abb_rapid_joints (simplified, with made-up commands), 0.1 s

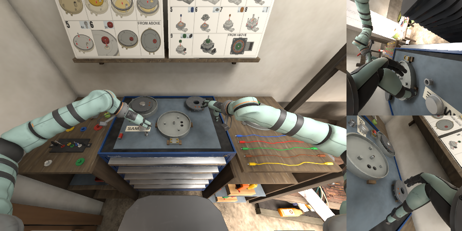R joints 48 66 -51 120 56 -57 45, 499 -183 127, 35 -3 -94, 74 62 26, 81, tips 13 -10 103, 18 89 104, 3 90 105. L joints 48 61 -45 109 118 -70 -52, 436 146 107, 36 -13 -92, 34 94 0, 46, tips 13 -10 105, 18 -69 106, 4 -69 105. Torso joints 371. Base. Head 0 45. Camera 86 0 543, 69 0 -72, 0 -100 0
T_ROB_R: MoveAbsJ [48.0,66.4,-50.7,119.6,55.9,-56.9,45.3], v10, fine, tool0;
T_ROB_R: g_MoveTo 80.6;
T_ROB_R: Set_thumb [12.7,-10.4,103.3];
T_ROB_R: Set_index [17.8,89.0,104.3];
T_ROB_R: Set_middle [3.4,89.6,105.3];
T_ROB_L: MoveAbsJ [47.8,60.7,-45.4,109.2,118.3,-70.2,-51.8], v10, fine, tool0;
T_ROB_L: g_MoveTo 46.2;
T_ROB_L: Set_thumb [12.9,-10.0,104.6];
T_ROB_L: Set_index [17.7,-68.7,105.5];
T_ROB_L: Set_middle [3.5,-69.0,105.3];
Set_torso [370.6];
Set_base [0.0,0.0,0.0];
Set_head [0.0,45.0];

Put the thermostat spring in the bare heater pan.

T_ROB_R: Set_thumb [12.6,-10.3,103.3];
T_ROB_L: MoveAbsJ [46.5,59.9,-45.8,108.6,116.8,-69.4,-53.0], v80, fine, tool0;
T_ROB_L: g_MoveTo 33.3;
T_ROB_L: Set_thumb [12.9,-12.1,104.6];
T_ROB_L: Set_index [17.7,-65.7,105.5];
T_ROB_L: Set_middle [3.5,-66.0,105.3];
Set_base [0.1,0.2,0.0];
